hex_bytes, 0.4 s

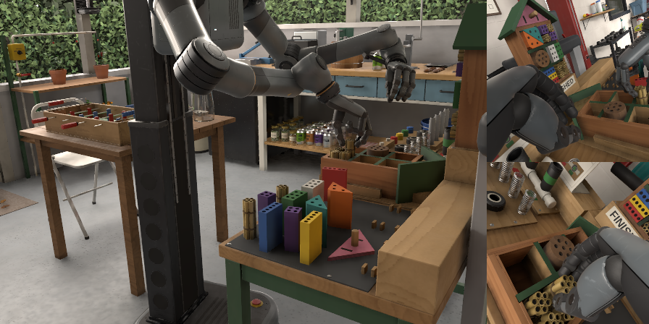R 277 318 1191, 2 100 1, 99 -2 -11, 22, tips 16 26 124, 25 64 125, 6 64 125, -13 41 62. L 439 230 1366, -27 85 -46, -19 42 89, 10, tips 17 -34 123, 25 -60 124, 6 -60 125, -14 -60 121. Base. Camera 441, -1 29 96, 100 3 0

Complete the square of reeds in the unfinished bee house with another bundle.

8017FF854800800800ECC800800800800800800800800800800800800800800800800800800E68800800800800800800800800800800800800800800800
